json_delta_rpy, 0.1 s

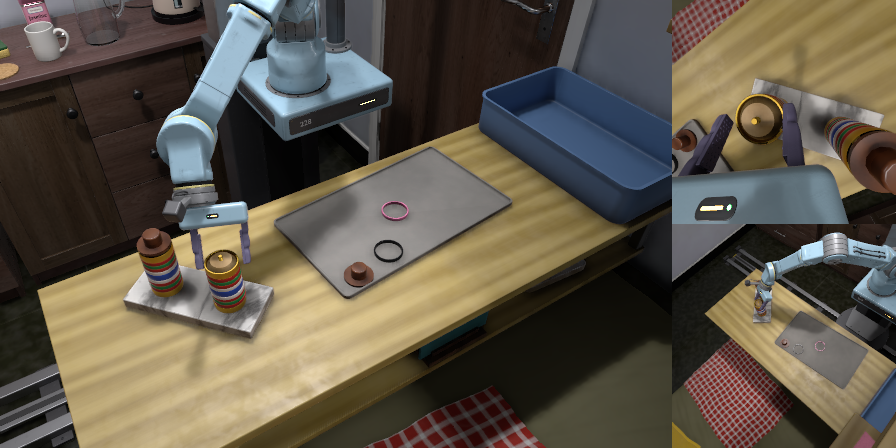R 598 -454 125, 58 -24 -78, -37 -93 0, 62. Base. Camera 1245 -585 775, -64 37 -68, 51 86 -2

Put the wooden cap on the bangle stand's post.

{"arm": {"position": {"x": -1.6, "y": -0.5, "z": 2.3}, "rotation": {"roll": 0.0, "pitch": 0.0, "yaw": 0.7}, "grip": 0.97}}
